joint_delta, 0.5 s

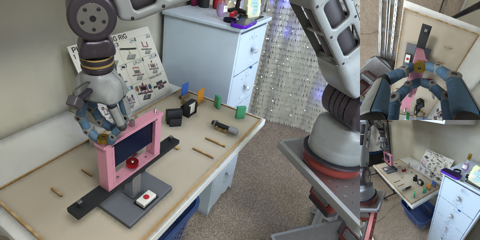R joints 0 37 75 -5 72 36, 913 -17 1068, -6 -8 -99, 83 -56 0, 17, tips 17 -17 146, 18 16 146, -18 5 142, -18 -5 142. Torso joints 420. Base. Camera 940 519 1429, -28 -80 -52, -96 28 7

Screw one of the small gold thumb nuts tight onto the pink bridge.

R501501498510511634485t501523489i500468483m500480488r500520488 B500500500
